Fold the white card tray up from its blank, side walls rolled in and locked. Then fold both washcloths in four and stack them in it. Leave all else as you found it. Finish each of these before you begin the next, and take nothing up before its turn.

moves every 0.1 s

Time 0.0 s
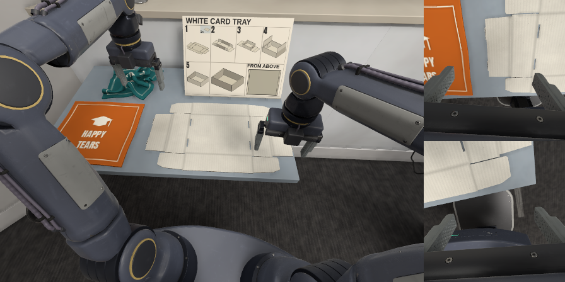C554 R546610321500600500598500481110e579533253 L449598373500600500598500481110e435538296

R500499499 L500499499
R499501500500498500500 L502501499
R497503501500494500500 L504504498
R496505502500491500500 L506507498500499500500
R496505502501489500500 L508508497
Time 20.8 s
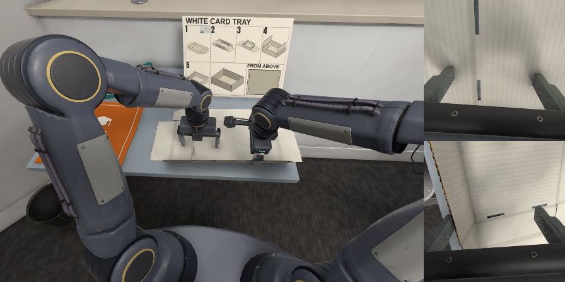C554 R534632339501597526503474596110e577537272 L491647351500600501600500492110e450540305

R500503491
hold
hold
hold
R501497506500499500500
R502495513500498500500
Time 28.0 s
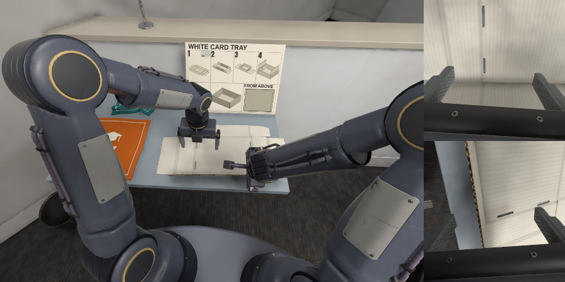C554 R534660333500591542502458591110e566540284 L490649351500600500600500491110e450540305

hold
hold
R499501498500500500483 L501499502499503499500
R497504497499500500465 L502499504498506498500
R497506497498500500500 L502500505498508498500
R497506496498500500460 L502500506498509498500
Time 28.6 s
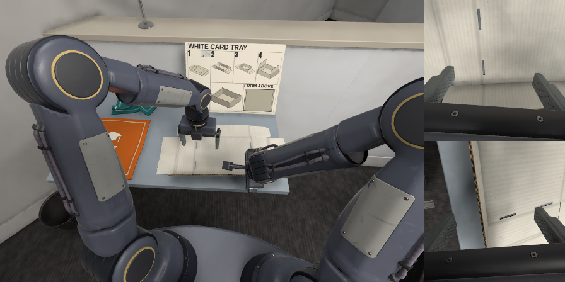C554 R534662332501591541502459591110e565541286 L491649352502600498599498484110e450541307

R497506496499500500460 L503499507497510498500
R497506496499500500460 L503499507497511497500
R497506496498500500460 L504499508497512497500
R497505497498500500460 L504499508496512497500
R498503498499500500460 L504499509496513497500
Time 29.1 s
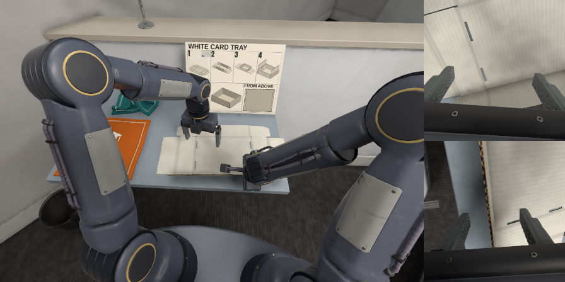C554 R532665331501593538502462593062e563542289 L493648357506599491593491464110e448545313

R499501498500500500460 L504499509496513496500
R500500498500500500460 L504499509496514496500
R500499498500500500467 L504499510496515496500
R500498498501500500500 L504499511496515496500
R500497496502500500500 L504499510496514496500
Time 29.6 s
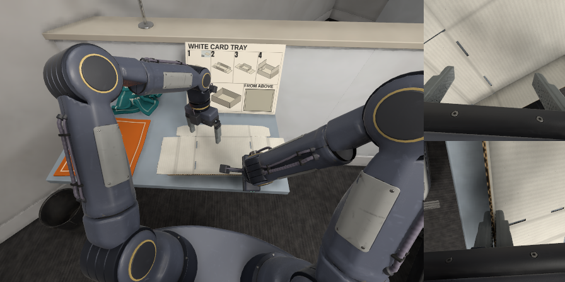C554 R532666330501593538502462592003e563542289 L495648363509598481579481441110e448552320

R500496494503500500500 L504499510496514497500
R499495493504500500500 L505499510496515496500
R500495493504501500500 L504499510496515496500
R501494492504501500500 L503499511496516496500
R501494492505501500500 L504499511496516496500
